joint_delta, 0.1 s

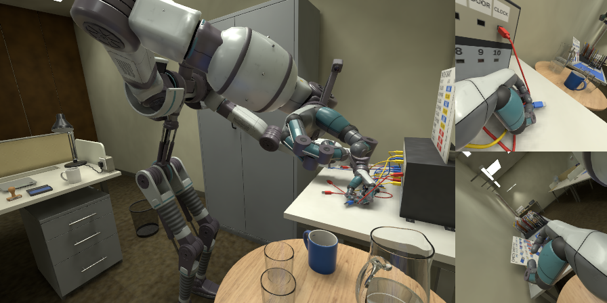R joints 139 53 -139 102 43 -109 -154, 736 -596 1157, 66 -67 -34, -71 -70 0, 7, tips 24 39 133, 26 78 135, 9 54 93. L joints 67 14 -30 43 92 -77 -28, 806 42 788, -52 -57 -63, -74 68 -1, 0, tips 24 -50 132, 28 -71 133, 8 -56 79. Torso joints 493. Base. Camera 702 -927 1251, -41 88 -24, 91 40 -7

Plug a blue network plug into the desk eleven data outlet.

R502500500500500500499501t500500500i500500500m500500499 L497502495510495495509501t503483490i503515492m500500500 B500500500
